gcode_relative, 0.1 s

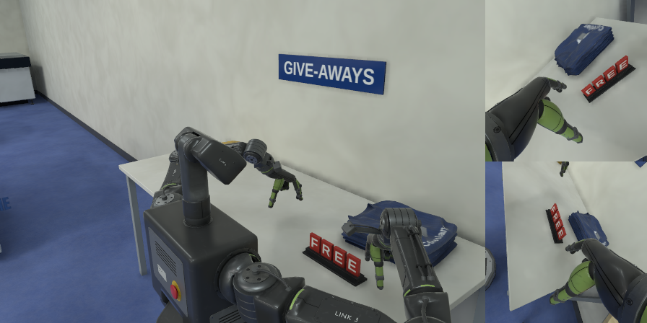R 406 -218 209, 2 0 -100, 64 77 1, 96, tips 15 -12 123, 24 104 125, 7 106 125, -10 40 66, -21 39 60. L 455 205 232, 0 -1 -100, -100 8 0, 96, tips 15 12 123, 24 -106 124, 6 -106 125, -10 -40 66, -21 -39 59. Base. Camera -340 -766 828, 51 79 -34, 83 -55 -3

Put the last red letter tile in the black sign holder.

T1 G91 G1 X0.0 Y0.0 Z0.0 A0.0 B0.0 C0.0 S95.7
